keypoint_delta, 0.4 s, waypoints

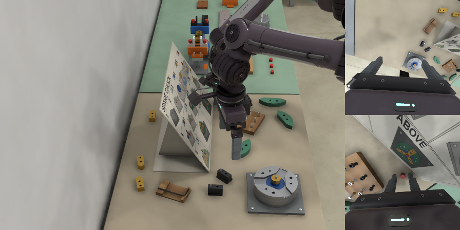R 127 1139 1546, 0 100 0, -68 0 73, 32. L 99 794 928, 0 100 0, -16 0 99, 110. Base. Camera 1161, -3 61 79, 100 5 0

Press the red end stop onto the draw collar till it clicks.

R500509500478500524521500477 L500500500 B500500500
